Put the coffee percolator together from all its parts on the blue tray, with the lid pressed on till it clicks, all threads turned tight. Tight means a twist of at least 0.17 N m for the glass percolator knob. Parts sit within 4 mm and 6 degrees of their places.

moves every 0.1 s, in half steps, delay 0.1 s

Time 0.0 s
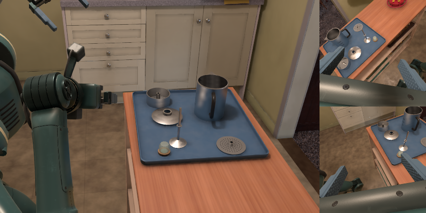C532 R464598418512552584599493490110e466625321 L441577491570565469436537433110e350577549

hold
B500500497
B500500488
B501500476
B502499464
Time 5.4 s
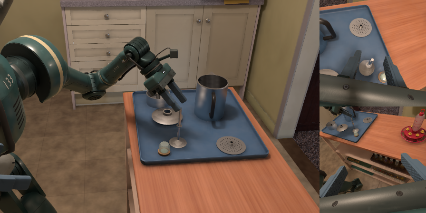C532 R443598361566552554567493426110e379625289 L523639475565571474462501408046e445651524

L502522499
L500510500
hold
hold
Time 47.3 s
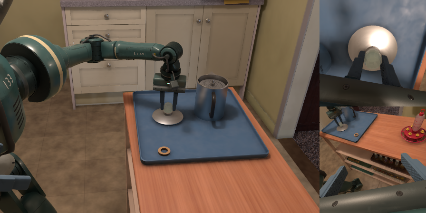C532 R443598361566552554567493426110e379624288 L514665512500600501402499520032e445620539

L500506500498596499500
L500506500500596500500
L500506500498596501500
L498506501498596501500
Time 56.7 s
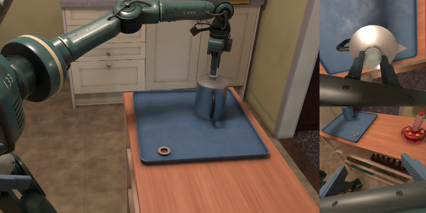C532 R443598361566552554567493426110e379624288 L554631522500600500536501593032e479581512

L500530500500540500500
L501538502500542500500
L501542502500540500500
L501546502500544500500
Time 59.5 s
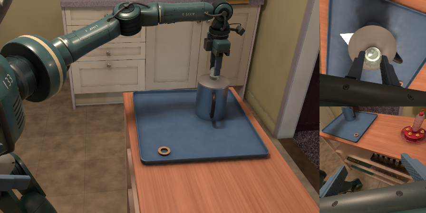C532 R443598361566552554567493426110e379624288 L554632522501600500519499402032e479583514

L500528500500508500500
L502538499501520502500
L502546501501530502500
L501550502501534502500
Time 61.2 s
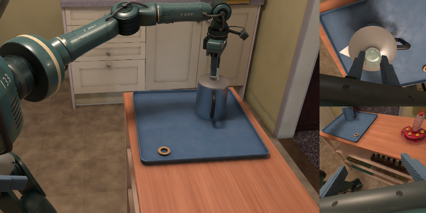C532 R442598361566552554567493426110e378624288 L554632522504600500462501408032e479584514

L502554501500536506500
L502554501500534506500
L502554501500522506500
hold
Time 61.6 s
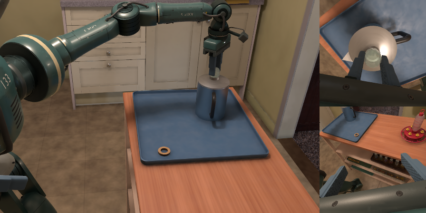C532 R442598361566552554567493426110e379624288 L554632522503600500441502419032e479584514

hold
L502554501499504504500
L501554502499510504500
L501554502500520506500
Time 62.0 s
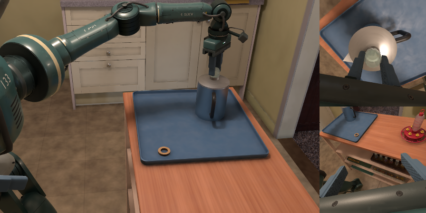C532 R442598361566552554567493426110e379624288 L554632522504600500438502421032e479584514

L502554501500530506500
L502554499502536506500
L502554499502536506500
L501554502499536504500
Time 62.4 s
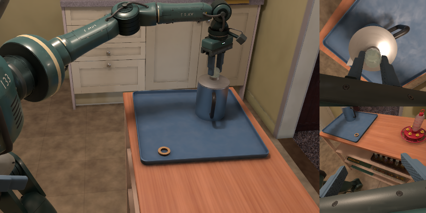C532 R442598361566552554567493426110e379624288 L554632522504600500423503436032e479584514

L501554502499534504500
L500552500500522506500
hold
hold
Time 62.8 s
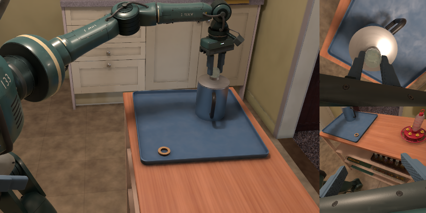C532 R442598361566552554567493426110e379624288 L554632522504600500413503452032e479584515

L500552500500504506500
L501552502500510506500
L501552502500522506500
L500552500500530506500
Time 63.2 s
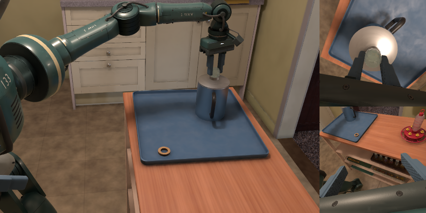C532 R442598361566552554567493426110e379624288 L554632522504600500410503456032e479584515

L501552502500534506500
L501552502501536504500
L500552500502538506500
L501552502502536506500
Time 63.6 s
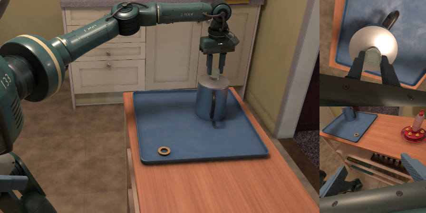C532 R442598361566552554567493426110e379624288 L554632522504600500402503479032e479584515

L499552502499522504500
hold
hold
L499552502500502506500
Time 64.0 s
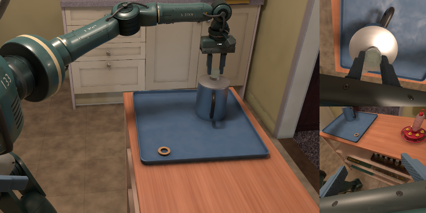C532 R442598361566552554567493426110e379624288 L554632522503600500400503491032e479584514

hold
L499552502499506504500
L499552502499510504500
L499552504500520506500
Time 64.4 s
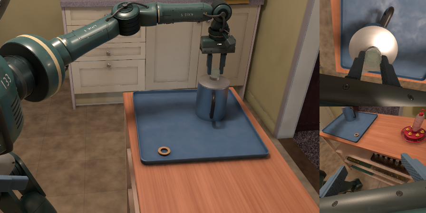C532 R442598361566552554567493426110e379624288 L554632522503600500400503493032e479584514

L499552504501532504500
L498552507501538504500
L499552511503538503500
L500552513503538503500
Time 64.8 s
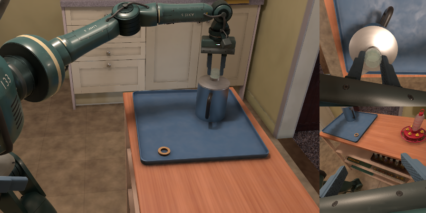C532 R442598360566552554567493426110e378624288 L554632521503600499401503514032e479584514

L500552515503536503500
L502552514503526503500
hold
hold
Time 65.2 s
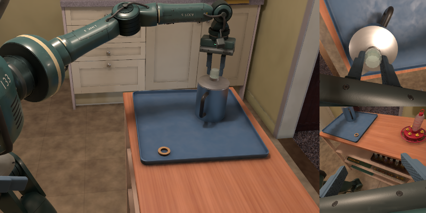C532 R442598360566552554567493426110e379624288 L554632520502600498405503532032e479584514

L502538514
L502526514
L502514514
L502506512502500501519
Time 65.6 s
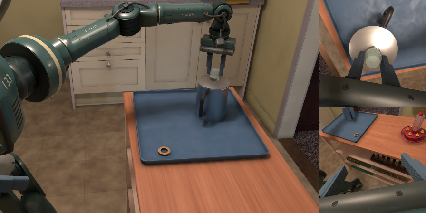C532 R442598361566552554567493426110e379624288 L554632521502600498406502534032e479584514

L500502508
hold
hold
L499498498
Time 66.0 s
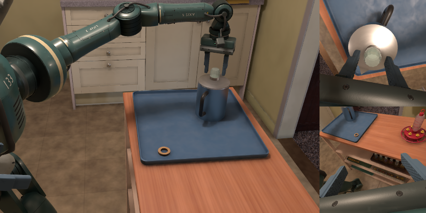C532 R443598361566552554567493426110e379624288 L554632522502600499406502533051e479583514

L500484500
L500464500
L497438497
L493424496501500498500
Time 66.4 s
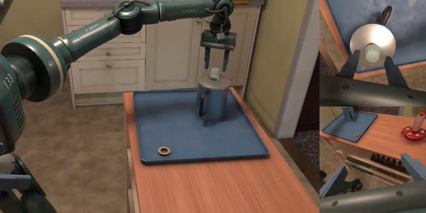C532 R443598361566552554567493426110e379624288 L554627522501600499406502533051e479582513

L481440493504500493500
L467468489507500488500
L461484487506500484500e437522575
L456486484507500481500e440538570
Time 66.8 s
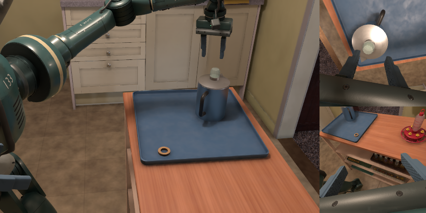C532 R443598361566552554567493426110e379624288 L549615520508600503406507534051e473577518

L446488481510502478500e439560568
L443492477510502476500
L454494480506500479500
L471496488505500488500
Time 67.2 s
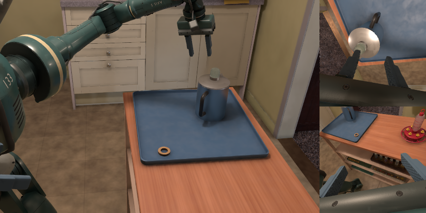C532 R443598361566552554567493426110e378624288 L538613516526596509409521535051e460589532

L488500493
L495502497500500500500
hold
L500500500
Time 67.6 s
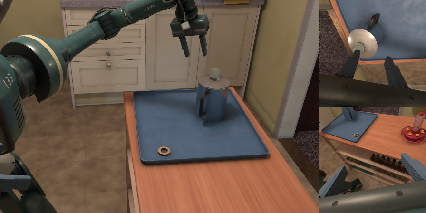C532 R443598361566552554567493426110e378624288 L535612515529595510410524535051e458596535

hold
hold
hold
hold
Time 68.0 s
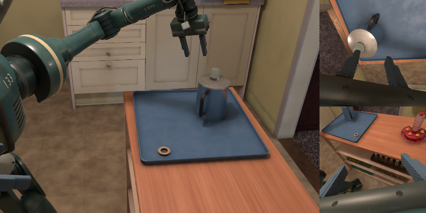C532 R443598361566552554567493426110e378624288 L536612515529595510409524535051e458596534

hold
hold
hold
hold
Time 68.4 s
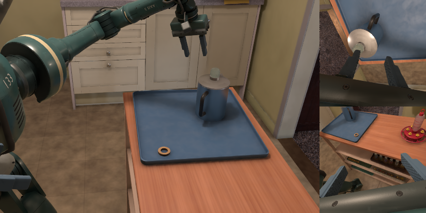C532 R443598361566552554567493426110e378624288 L536612515529595510409524535051e458596534

hold
hold
hold
hold
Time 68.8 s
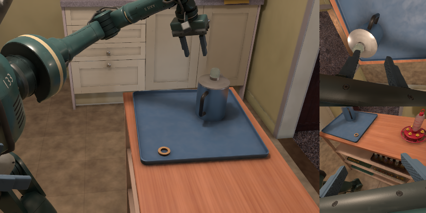C532 R443598361566552554567493426110e378624288 L536612515529595510409524535051e458596534

done
